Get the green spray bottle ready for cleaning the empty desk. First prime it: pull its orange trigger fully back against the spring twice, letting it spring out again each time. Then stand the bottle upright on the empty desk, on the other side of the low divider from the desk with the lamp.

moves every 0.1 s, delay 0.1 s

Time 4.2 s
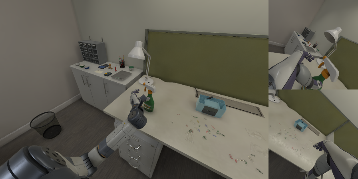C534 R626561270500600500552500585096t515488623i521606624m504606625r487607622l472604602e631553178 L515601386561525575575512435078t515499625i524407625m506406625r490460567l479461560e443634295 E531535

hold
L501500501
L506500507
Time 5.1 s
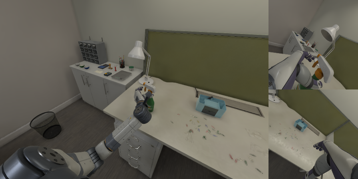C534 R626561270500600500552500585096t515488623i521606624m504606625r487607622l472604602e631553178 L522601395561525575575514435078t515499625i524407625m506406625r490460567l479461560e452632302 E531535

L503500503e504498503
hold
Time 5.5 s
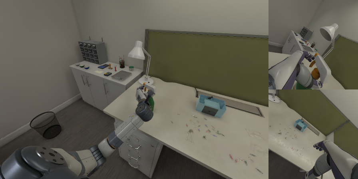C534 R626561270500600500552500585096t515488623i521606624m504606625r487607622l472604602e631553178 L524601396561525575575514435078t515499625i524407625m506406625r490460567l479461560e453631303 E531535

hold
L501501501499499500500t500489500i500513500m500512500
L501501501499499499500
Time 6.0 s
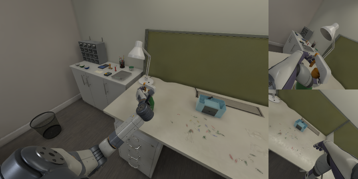C534 R626561270500600500552500585096t515488623i521606624m504606625r487607622l472604602e631553178 L524601396560526575575512435059t515491625i524417625m506417626r490460567l479461560e453631303 E531535

L501502499498500498500t500488499i499506500m500505499r500500498l500500499
L502503498498500498500t501473496i498514499m500511497r500500497l500500497
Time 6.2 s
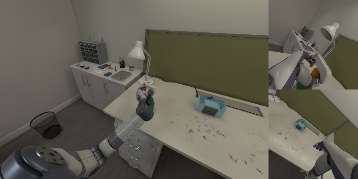C534 R626561270500600500552500585096t515488623i521606624m504606625r487607622l472604602e631553178 L524601396561526575576511435058t515491625i524417625m506418626r490460566l479461560e454631303 E531535

L502503499498500498500t503461491i498520497m500517494r500500497l501500497
L502503499498500498500r500500497l501499497
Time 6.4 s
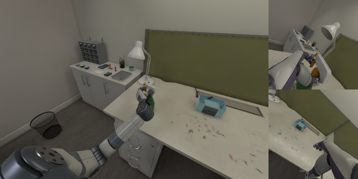C534 R626561270500600500552500585096t515488623i521606624m504606625r487607622l472604602e631553178 L525602396561526575576509435050t516486624i524419625m506422625r490460564l479461557e454632303 E531535

L500503500498500497500t502462489i498525495m499518495r500500497
L500503500498500498500i498527495r500500497l500500498
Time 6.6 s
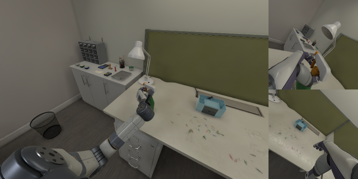C534 R626561270500600500552500585096t515488623i521606624m504606625r487607622l472604602e631553178 L525602396562525574576507435046t516483624i524420625m506425624r490460562l479460556e455632302 E531535

L500503500498500499500t502464489i498526495m499516496r500500497l500500498
Lt502463488m500514496l500500498
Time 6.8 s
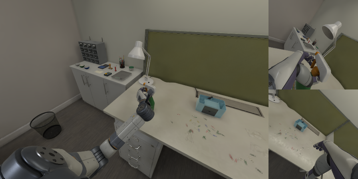C534 R626561270500600500552500585096t515488623i521606624m504606625r487607622l472604602e631553178 L525602396562525574576505435045t516484625i524421625m506427624r490460561l479460555e455632302 E531535

Lt503462488r500499497l500499498
hold
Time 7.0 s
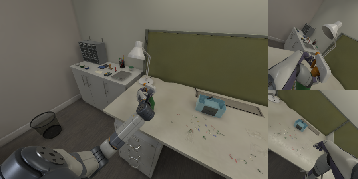C534 R626561270500600500552500585096t515488623i521606624m504606625r487607622l472604602e631553178 L525602395562526574576505435045t516484624i525421625m506427624r490460559l479460553e455632302 E531535

hold
L500502501500500501500t501480496i498512498m500507498
Lt499500500i500501500m500501500r500501501l500500501
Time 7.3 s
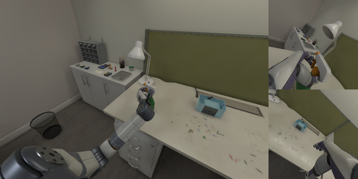C534 R626561270500600500552500585096t515488623i521606624m504606625r487607622l472604602e631553178 L525602395562526574576505435045t516484624i525421625m507427624r490459558l478459552e455632302 E531535

L499501502502500502500t500502500i500498500m500498500
L500500501502500503500t500502500i500496500m500498500r500500501
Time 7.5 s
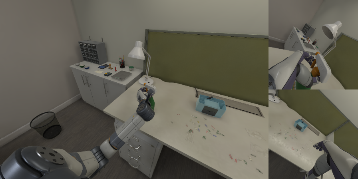C534 R626561270500600500552500585096t515488623i521606624m504606625r487607622l472604602e631553178 L525602395562526574576505435050t516487625i525420625m507425625r490460558l478459553e455632302 E531535

L501499500503500504500t500505499i499491500m500494499r500500502l500501501
L501498500503500504500t499507500i498487500m499490500r500500503l501502503
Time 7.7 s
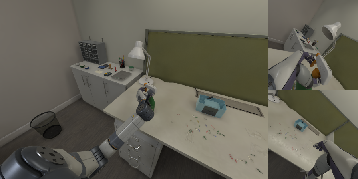C534 R626561270500600500552500585096t515488623i521606624m504606625r487607622l472604602e631553178 L525602395561526575576508435060t516492625i525417625m507419625r490460559l478459553e455632302 E531535

Lt499507500i499492500m499489500r500500504l501501504
Lt499502500i499500500m499494500r500499503l500501504
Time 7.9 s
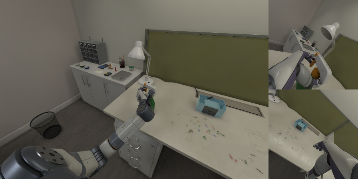C534 R626561270500600500552500585096t515488623i521606624m504606625r487607622l472604602e631553178 L525601396561526575575512435072t515497624i524407626m506412625r490460561l479461555e454632302 E531535

Lt500498500i500504500m500499500r500499503l500500503
Lm500502500r500500502
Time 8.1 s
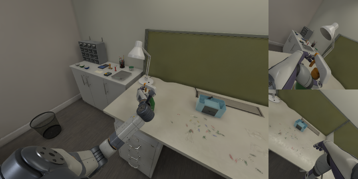C534 R626561270500600500552500585096t515488623i521606624m504606625r487607622l472604602e631553178 L525601396561526575575512435076t515499624i524408626m506408625r490460563l479461557e454632302 E531535

Lr500500502
hold
